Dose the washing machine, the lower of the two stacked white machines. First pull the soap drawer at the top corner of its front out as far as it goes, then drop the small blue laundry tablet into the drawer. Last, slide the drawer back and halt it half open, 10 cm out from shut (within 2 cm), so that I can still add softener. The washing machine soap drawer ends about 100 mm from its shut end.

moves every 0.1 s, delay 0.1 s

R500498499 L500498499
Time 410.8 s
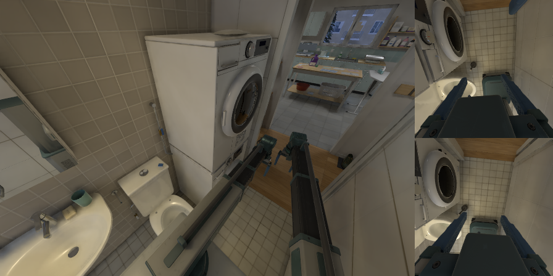C540 R622683392501600500576500435080e611620368 L579683383500600500575500434080e562620365

R499499499 L500500499
R499503499e500505500 L500503499e500505500
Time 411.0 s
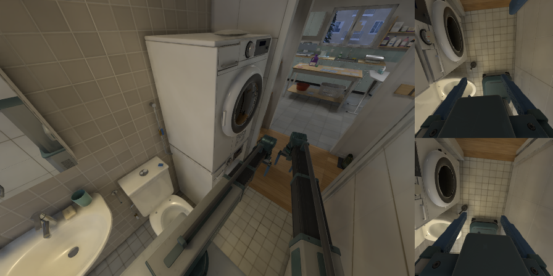C540 R622683392500600500576500435080e611620368 L579683383500600500575500434080e562620365

R499508499e500510500 L499508499e500510500
R500513499e501515500 L499514499e500515500
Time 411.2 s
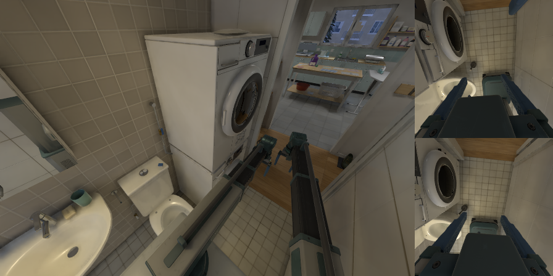C540 R622683392500600500576500435080e611620368 L579683383500600500575500434080e562620365

R500518499e501519500 L500518499e500519500
R500522499e500521501 L500523499e501521500
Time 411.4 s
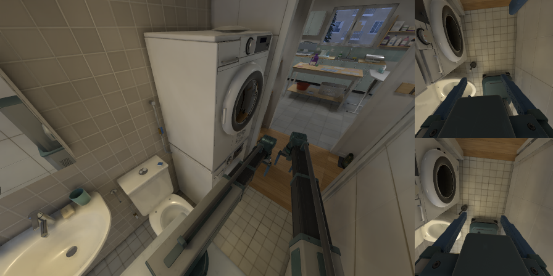C540 R622683392500600500576500435080e611619368 L579683383500600500575500434080e562619365

R500526499e500522501 L500526499e500522500
R499526499e500522501 L499526499e500522500
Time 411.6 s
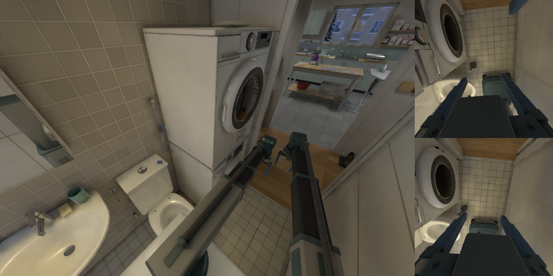C540 R622683392500600500576500435080e611619368 L579683383500600500575500434080e562619365

R499526499e500522501 L499526499e500522500
R500527499e500522501 L500527499e500522500
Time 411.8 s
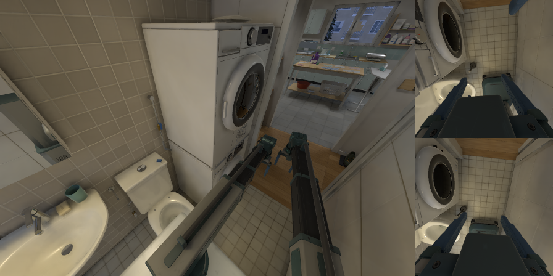C540 R622683392500600500576500435080e611619368 L579683383500600500575500434080e562619365

R500527499e501522501 L500527499e501522500
R500526499e501522501 L500526499e500522500
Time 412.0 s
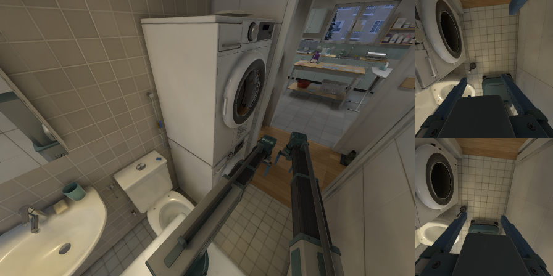C540 R622683392500600500576500435080e611620368 L579683383500600500575500434080e562620365

R499526499e500522501 L500526499e500522500
R500526499e500522501 L500526499e500522500
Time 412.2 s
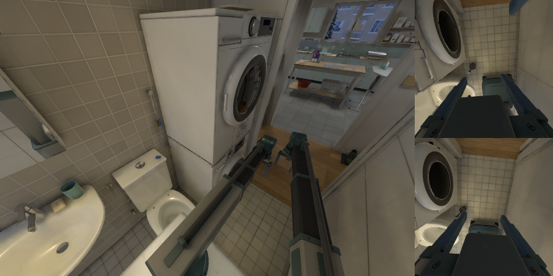C540 R622683392500600500576500435080e611620368 L579683383500600500575500434080e562620365

R500526500e500522501 L499526499e500522500
R500527500e500522501 L499527499e500522500
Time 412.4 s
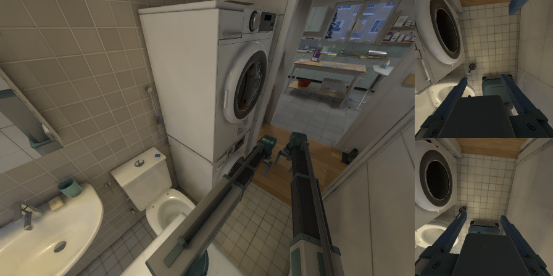C540 R622683392500600500576500435080e611619368 L579683383500600500575500434080e562619365

R499526499e500521500 L500526499e500521501
R499527499e500522500 L500527499e501522501
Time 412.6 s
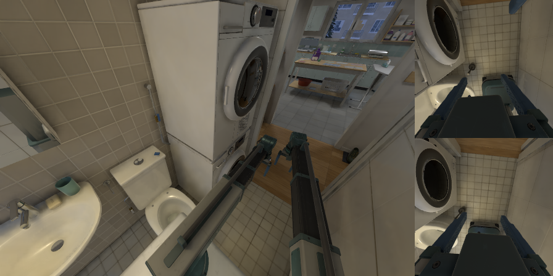C540 R622683392500600500576500435080e611619369 L579683383500600500575500434080e562619365

R500527499e500522500 L500527499e500522501
R500526499e500522500 L499527499e500522501
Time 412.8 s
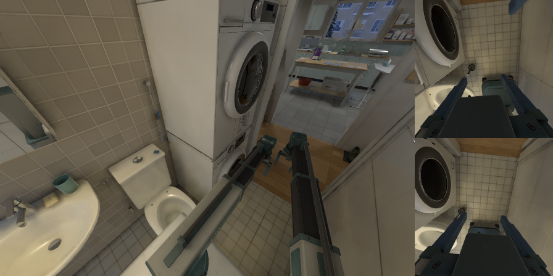C540 R622683392500600500576500435080e611619368 L579683383500600500575500434080e562619365

R500527499e500522500 L499527500e500522501
R499527499e500522500 L500527500e500522501
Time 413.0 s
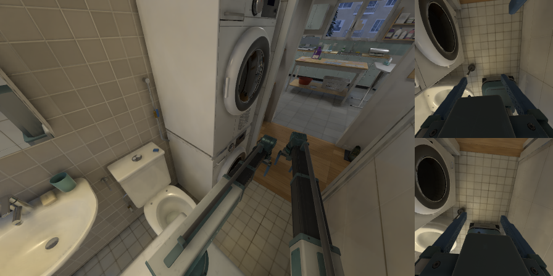C540 R622683392500600500576500435080e611619368 L579683383500600500575500434080e562619365

R499526499e500522500 L500526499e501522500
R500524499e500522500 L500524499e500522500
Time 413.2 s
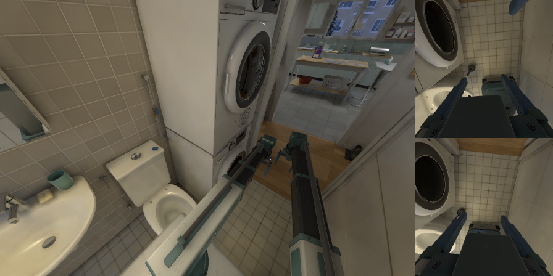C540 R622683392500600500576500435080e611619368 L579683383500600500575500434080e562619365

R500519499e501521500 L500519499e500521500
R500512499e500514500 L500512499e500514500
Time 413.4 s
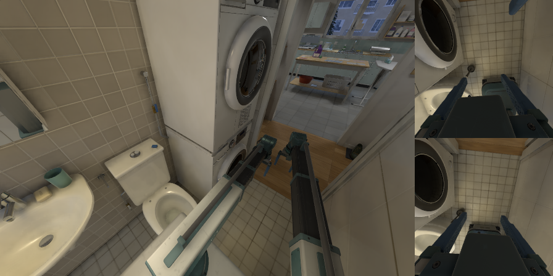C540 R622683392500600500576500435080e611619368 L579683383500600500575500434080e562619365

R500504499e500506500 L499504499e500506500
hold
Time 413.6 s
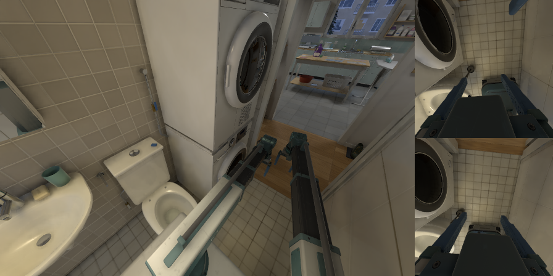C540 R622683392500600500576500435080e611620368 L579683383500600500575500434080e562620365

hold
hold
hold
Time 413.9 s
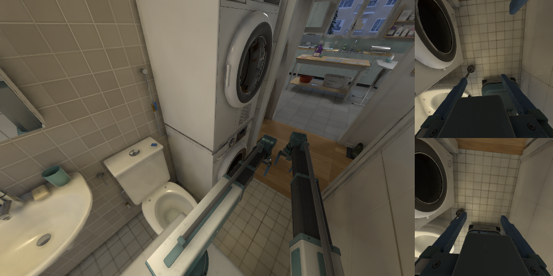C540 R622683392500600500576500435080e611620368 L579683383500600500575500434080e562620365

R499500500 L500500499
R499503500e500505501 L500503499e501505500
R500508499e500510500 L500508499e501510500
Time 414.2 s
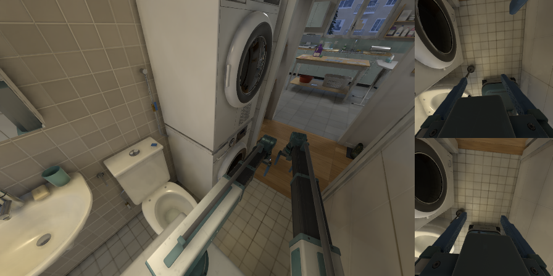C540 R622683392500600500576500435080e611620368 L579683383500600500575500434080e562620365

R500513499e500515500 L500514499e500515500
R500518499e500519500 L500518499e500519500
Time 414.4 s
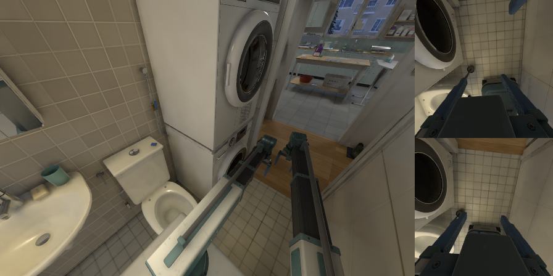C540 R622683392500600500576500435080e611620369 L579683383500600500575500434080e562620365

R499522499e500521500 L500522500e500521500
R500526499e500522500 L500526500e500522501
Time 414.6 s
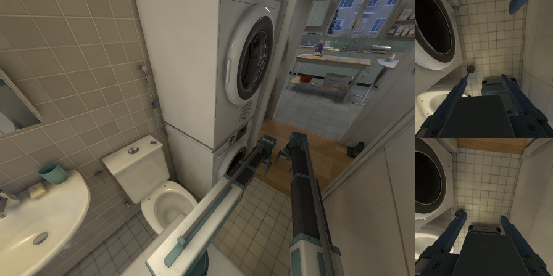C540 R622683392500600500576500435080e611620368 L579683383500600500575500434080e562620365

R500526500e500522501 L499526499e500522500
R500526500e500521501 L499526499e500521500
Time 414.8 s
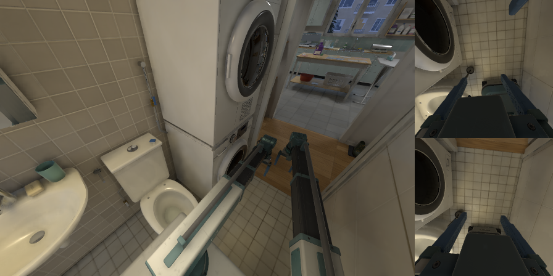C540 R622683392500600500576500435080e611620368 L579683383500600500575500434080e562620365

R499527499e500522500 L500527499e500522500
R499526499e500521500 L500527499e501521500
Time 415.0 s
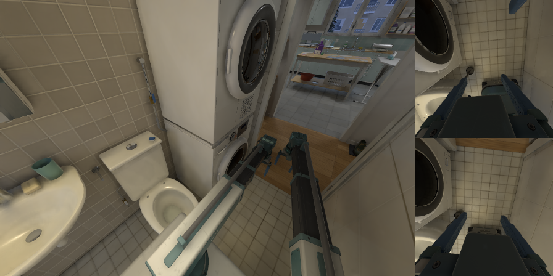C540 R622683392500600500576500435080e611620369 L579683383500600500575500434080e562620365

R500526499e500522500 L500526499e500522500
R500526499e500522500 L500526500e500522501
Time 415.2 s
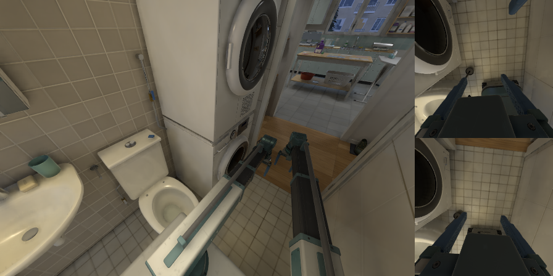C540 R622683392500600500576500435080e611620368 L579683383500600500575500434080e562620365

R500526499e500521500 L500526500e500521501
R500526500e500522500 L500526499e500522500
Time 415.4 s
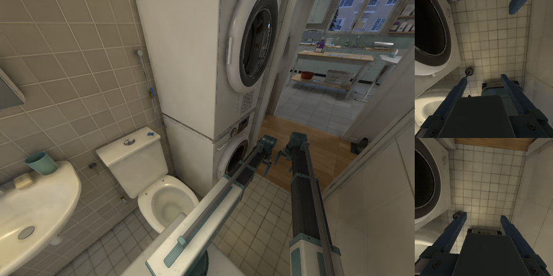C540 R622683392500600500576500435080e611620368 L579683383500600500575500434080e562620365

R500527500e500521501 L499527499e500521500
R500526499e500522500 L499526499e500522500
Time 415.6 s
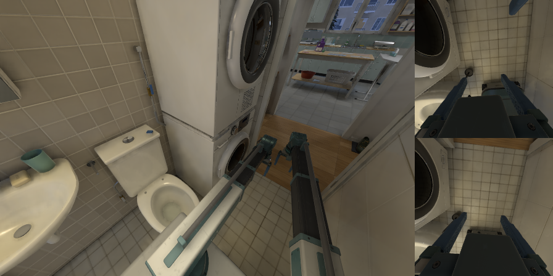C540 R622683392500600500576500435080e611620369 L579683383500600500575500434080e562620365

R499527499e500522500 L500527500e500522500
R500527499e500522500 L500527499e501522500
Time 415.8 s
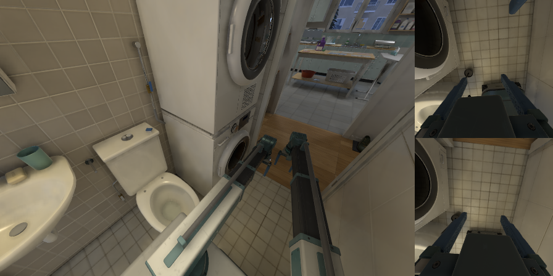C540 R622683392500600500576500435080e611620369 L579683383500600500575500434080e562620365

R500526500e500521500 L500526499e500521500
R500526499e500521500 L500526499e500521500
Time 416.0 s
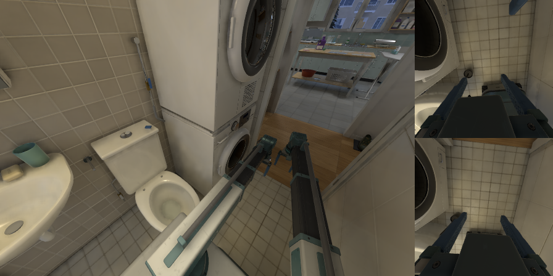C540 R622683392500600500576500435080e611620368 L579683383500600500575500434080e562620365

R499527499e500522500 L500527500e500522500
R500526499e500521500 L500526500e500521500
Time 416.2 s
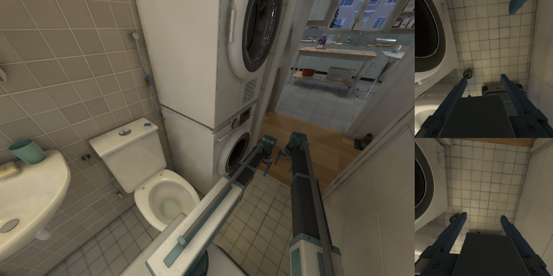C540 R622683392500600500576500435080e611620369 L579683383500600500575500434080e562620365

R500524500e500522501 L500524499e500522500
R500519500e500521500 L499519499e500521500
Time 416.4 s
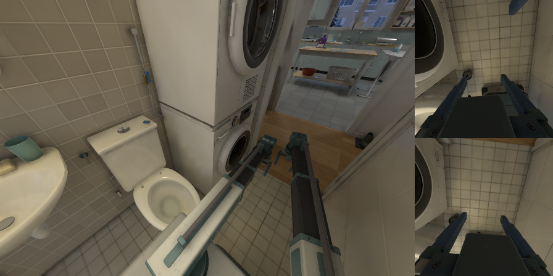C540 R622683392500600500576500435080e611620368 L579683383500600500575500434080e562620365

R499512500e500514500 L499513499e500514500
R499504499e500506500 L500504500e500506500
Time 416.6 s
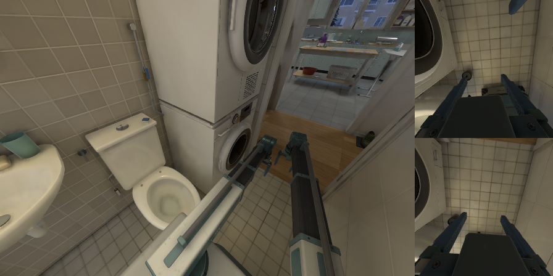C540 R622683392500600500576500435080e611620369 L579683383500600500575500434080e562620365

hold
hold
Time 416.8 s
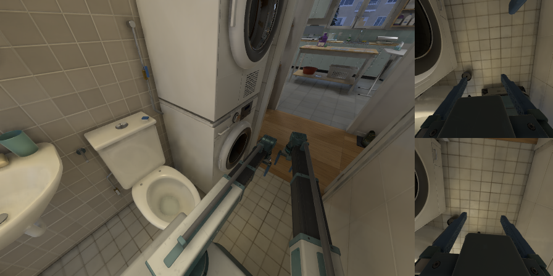C540 R622683392500600500576500435080e611620369 L579683383500600500575500434080e562620365

hold
R501498499 L499498500
R503498493502500498500 L495498503502500502500
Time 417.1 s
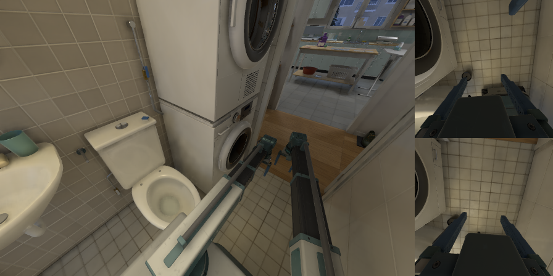C540 R622683392500600500576500435080e611620369 L579683383500600500575500434080e562620365

R506498485504500497500 L490498507505500505460
R511497473506501494500 L484497513508500508460
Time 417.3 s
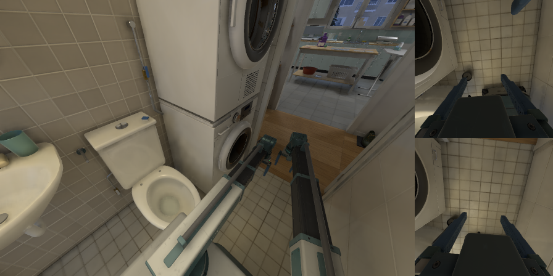C540 R622683392501600501576500435080e611620367 L579683384499600500575501434080e562620365

R516496463509501492500 L478494519511501511460
R518494458510501491500 L475491521512501513500
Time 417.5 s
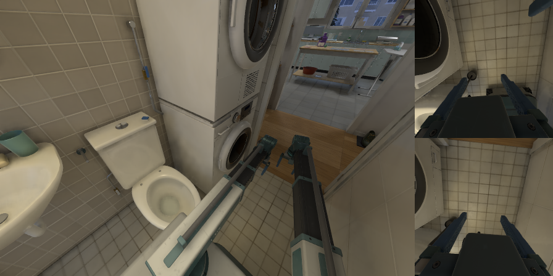C540 R624683388504600504576500435080e610620359 L576683386495600505575507435080e562620364

R518492457511501490500 L475488521513500514460
R519491456511502490500 L475486521513500514462
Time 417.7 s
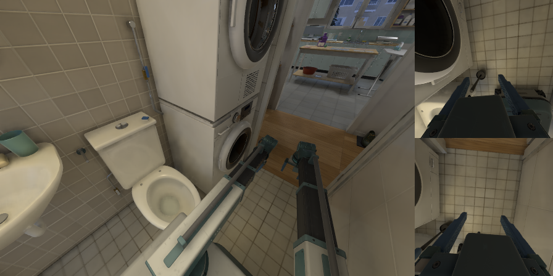C540 R629682376512598513575500434080e609620346 L570681392484597516573523435060e563620364

R518489456510501490500 L476483520513501514500
R518488456510501490500 L477480520513501514500
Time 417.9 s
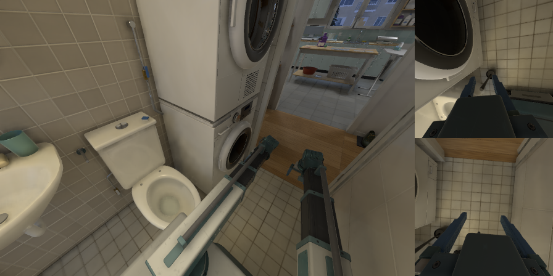C540 R633680367520596521574500433080e608620331 L564679397474593525570536438031e563620363

R518486455511502490500 L478478519513500514500
R517485454511501490500 L479475517513500514500
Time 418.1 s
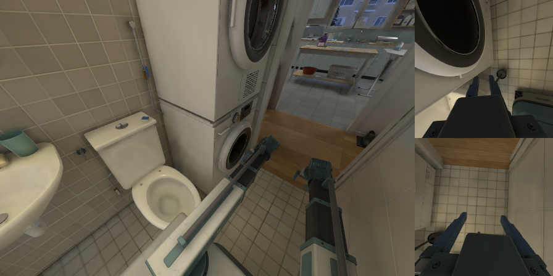C540 R637678357527592528574499432080e607620318 L559675401465587534565549442022e564620362

R516484454510501490500 L480473516513500514500
R516483454510501491500 L482471516513501514500
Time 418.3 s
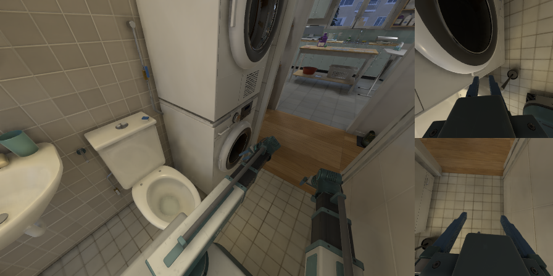C540 R641675347534587535573500432080e605620304 L555670405456579542559561447022e565620361

R515481455510501491500 L483468515513501514500
R513482459509502491500 L485467512513500514500
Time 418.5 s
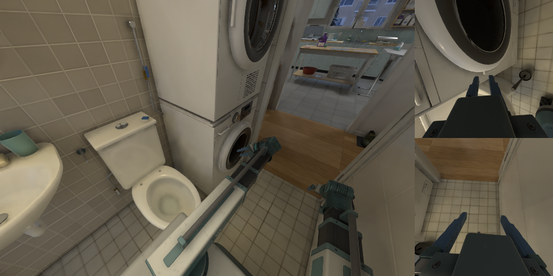C540 R643673340538583540573500431080e604620291 L551666408450572548554569452022e565620360

R510484465507502493500 L486465511513500514500
R507488476505501495500 L488464510513501514500
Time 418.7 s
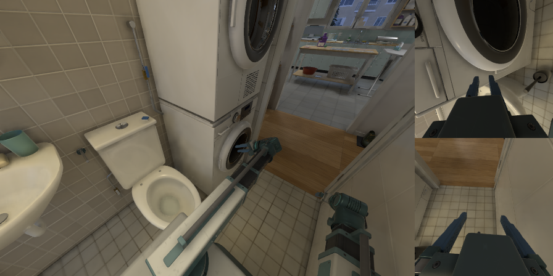C540 R647668328545576547572500430080e602620280 L547657412442559556544581461022e566620360

R504492485503500497500 L490463508513501513500
R502495492 L492465506512500512500
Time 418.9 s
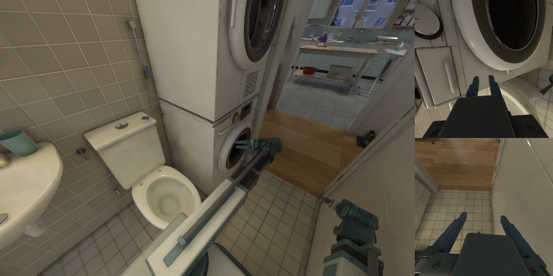C540 R649666322549572549571500430080e601620273 L545650414437547561535588469022e566620359

L494469504510500511500
L496476502507500508500
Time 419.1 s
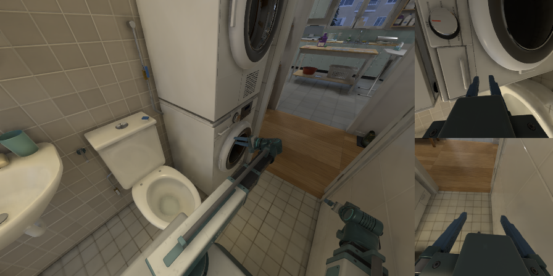C540 R649665320549571550571500430080e600620271 L543643416433535565527593477022e567620358

L498485500505500505500
L499492500
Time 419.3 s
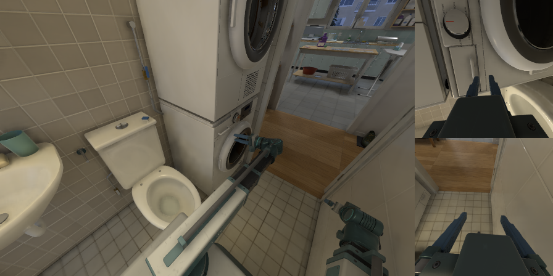C540 R649665320549571550571500430080e600620271 L542638416431527567521596482022e567620358

L499496500
hold
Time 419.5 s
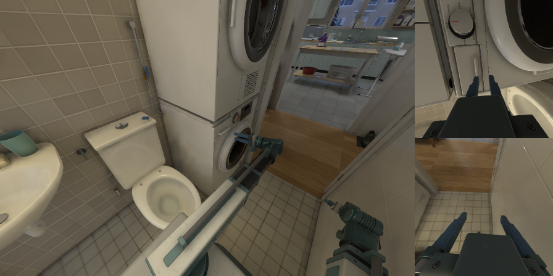C540 R649665320549571550571500430080e600620271 L542636416431525568519597484022e567620357

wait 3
L499498499
hold
hold
L499498499500500500500
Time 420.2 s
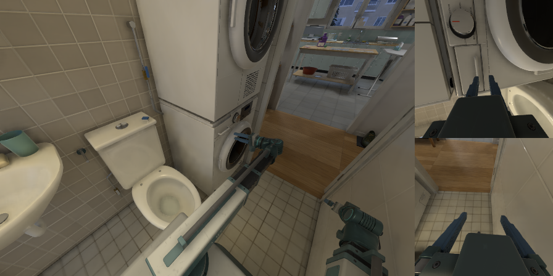C540 R649665320549571550571500430080e600620271 L542636416431524568519597484022e567620357

hold
L498499500
L493498505
L486497510501500501500
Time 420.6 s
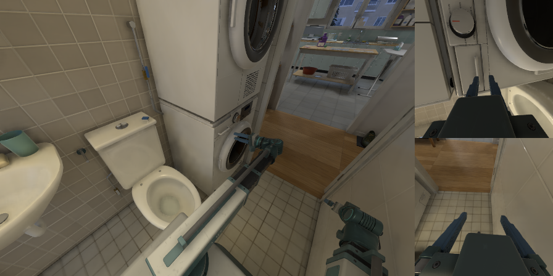C540 R649665320549571550571500430080e600620271 L542636417431524568519597484022e567620357

L478497516
L474497520501499501500
